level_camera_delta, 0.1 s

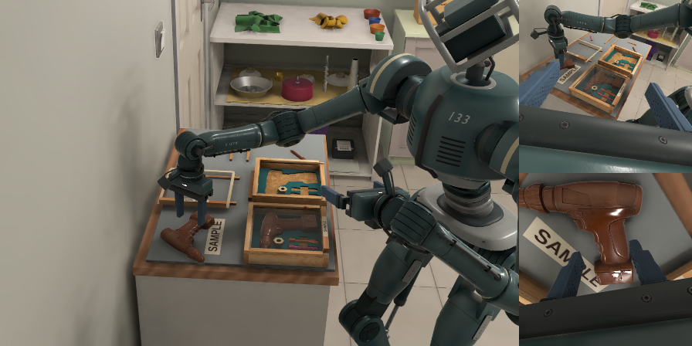R -154 971 1398, -2 100 -4, -85 1 53, 59. L 207 679 1085, -36 25 90, 93 10 35, 110. Base. Camera 1032, 2 51 86, 100 -3 0

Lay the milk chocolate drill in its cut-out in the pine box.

R489504492503499498500 L500500500 B500500500
